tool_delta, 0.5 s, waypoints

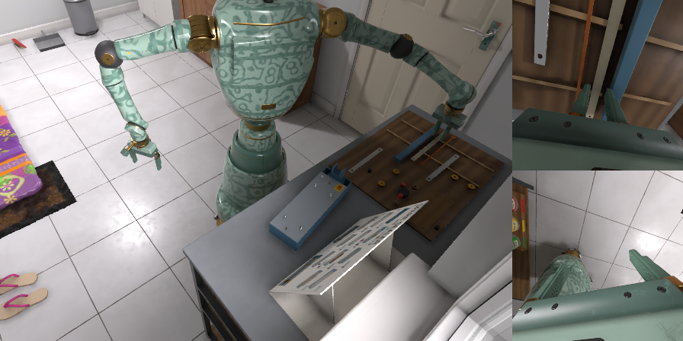R -441 1116 1060, 0 100 0, -94 0 34, 110. L 794 945 1100, 0 100 0, -65 0 76, 27. Base. Camera 1798, 2 73 68, 100 -3 0

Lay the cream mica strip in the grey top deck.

R500500500 L500499524500500500500 B500500500
